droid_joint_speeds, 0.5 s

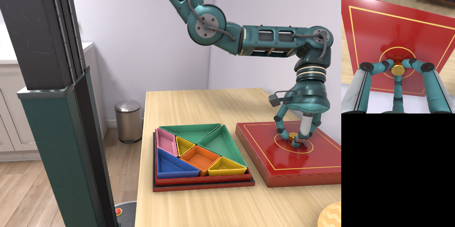R joints 11 30 58 -39 -95 -81, 509 -155 912, 0 0 -100, 36 93 0, 22, tips 0 -20 151, 17 10 151, -17 10 151. Torso joints 829. Base. Camera 146 -612 1239, 7 89 -46, 100 -8 -1

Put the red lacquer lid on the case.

[0.03, -0.18, 0.68, -0.06, -0.36, -0.35, 0.95, 0.000, 0.000, 0.000, 0.000, 0.000, 0.000, 0.000, 0.000, 0.000, 0.000, 0.000, 0.000, 0.000]
